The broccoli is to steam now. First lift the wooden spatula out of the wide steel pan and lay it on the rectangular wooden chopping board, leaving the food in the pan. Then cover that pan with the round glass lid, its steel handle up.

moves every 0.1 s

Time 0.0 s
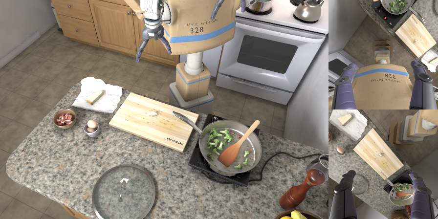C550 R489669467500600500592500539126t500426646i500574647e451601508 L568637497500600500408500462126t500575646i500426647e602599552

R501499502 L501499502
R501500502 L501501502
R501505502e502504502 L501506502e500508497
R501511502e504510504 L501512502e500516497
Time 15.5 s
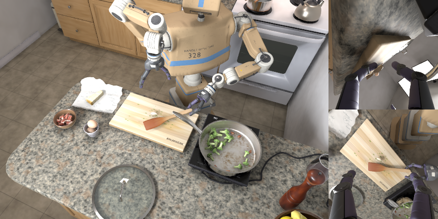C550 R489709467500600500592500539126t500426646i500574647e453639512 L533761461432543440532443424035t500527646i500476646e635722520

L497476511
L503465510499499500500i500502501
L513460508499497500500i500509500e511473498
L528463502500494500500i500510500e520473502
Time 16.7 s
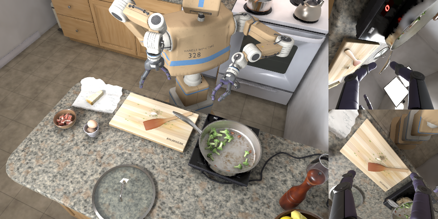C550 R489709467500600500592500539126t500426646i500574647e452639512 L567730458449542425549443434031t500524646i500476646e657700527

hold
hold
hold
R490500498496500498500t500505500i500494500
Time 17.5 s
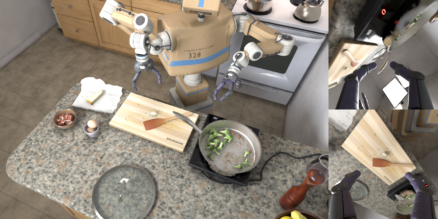C550 R477712462511599486592495539105t500439646i500560647e437648517 L568730458450542424550443435031t500524646i500476646e658699528

R464508480484502492500t500506500i500489500e467529524
R465508477483502492500t500505500i500488500e470532519
R466508473483502492500t500506500i500489500
R468509468482503493500t500507500i500489500
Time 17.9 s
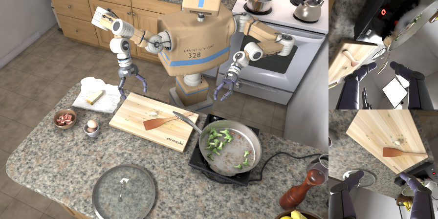C550 R463715451523590464592492538084t500446646i500547647e424662525 L568730458450542424550443435031t500524646i500476646e658699528

R471510464483504494500t500508500i500488500
R475510460483505495500t500508500i500488500
R478510457483506496500t500508500i500488500
R483511454484507497500t500508500i500489500
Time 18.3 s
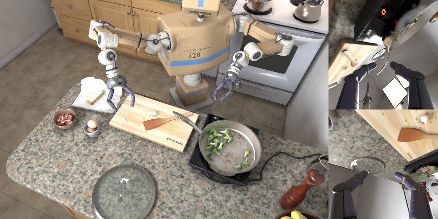C550 R452720433528577443593492535060t500456646i500533647e416677524 L568730458450542424550443435031t500524646i500476646e658699528

R487511452485507498500t500509500i500495500
R492511451486508499500t500512500i500495500
R495512449487508500500t500512500
R499512449489508502500t500503499i500492498
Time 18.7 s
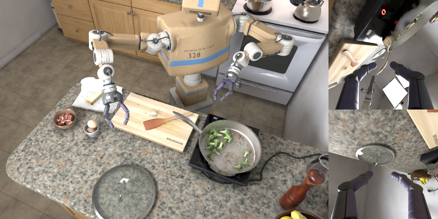C550 R449725412524564427596496527040t500470646i500526647e415686515 L568730458450542424550443435031t500524646i500476646e658699528

R501512449490509503500t500512496i500479493
R504512449491509503500t500505499i500495499
R506513449492509504500t500512498i500490497
R508514450493509505500t500497502i500512503
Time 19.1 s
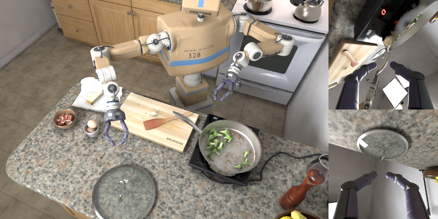C550 R450731390513556418599502517019t500479644i500514644e420700498 L568730458450542424550443435031t500524646i500476646e658699528

R509514451494510506500i500511503
R510514453496510506500
R511513456497509506500
R511513460498508506500
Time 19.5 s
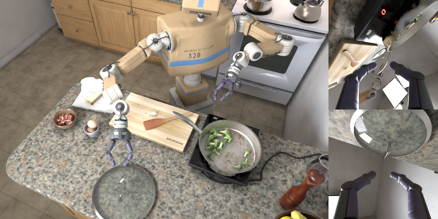C550 R454738369499552415599510505033t500475646i500524647e435713480 L568730458450542424550443435031t500524646i500476646e658699528

R509511465498507506500
R508510470498507505500
R506508475499506505500
R504505486
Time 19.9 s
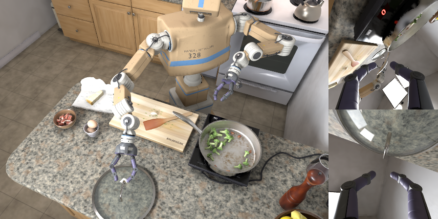C550 R457742356488551415598518496034t500474646i500525647e449716470 L568730458450542424550443435031t500524646i500476646e658699528

hold
R499499502
hold
hold
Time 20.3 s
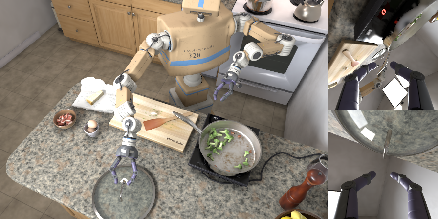C550 R458743354486550415598519495034t500474646i500525647e451716469 L568730458450542424550443435031t500524646i500476646e658699528

hold
hold
R500497503
R500496504
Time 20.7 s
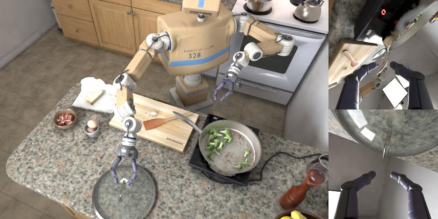C550 R457743354486550415598519495034t500474646i500525647e450716469 L568730458450542424550443435031t500524646i500476646e658699528

R500496504
hold
hold
hold
R500507498501502498500
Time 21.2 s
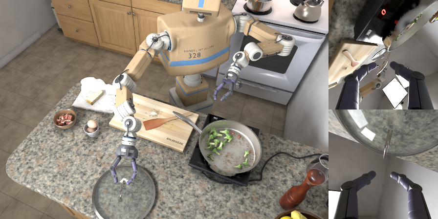C550 R457743355486550415598519495034t500474646i500525647e450716469 L568730458450542424550443435031t500524646i500476646e658699528

R499516494502503496500
R498522492502502496500
R497522494502502496500
R497520497
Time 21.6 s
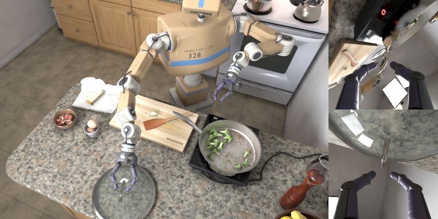C550 R456751351486554417599513492034t500474646i500525647e456717467 L568730458450542424550443435031t500524646i500476646e658699528

R498518500
R499515502
R499511503
R500506503
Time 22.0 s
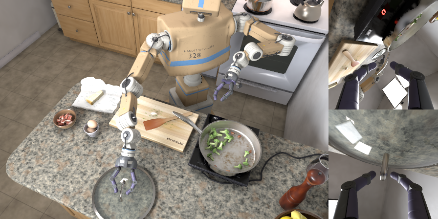C550 R455759350486554417599513492034t500474646i500525647e459719466 L568730458450542424550443435031t500524646i500476646e658699528

hold
hold
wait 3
R501497504
hold
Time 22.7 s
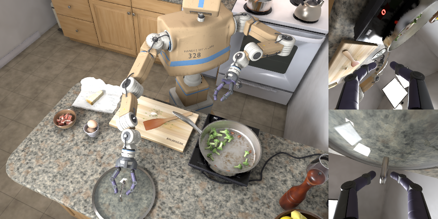C550 R455759350486554417599513492034t500474646i500525647e459720466 L568730458450542424550443435031t500524646i500476646e658699528

hold
hold
Rt500505500i500495500
hold
Rt500505500i500495500
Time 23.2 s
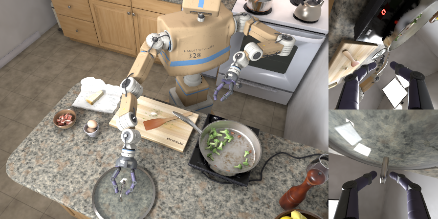C550 R455759351486554417599513492027t500478646i500522647e458720466 L568730458450542424550443435031t500524646i500476646e658699528

Rt500505500i500495500
Rt500505500i500495500
Rt500505500i500495500
Rt500505500i500494500
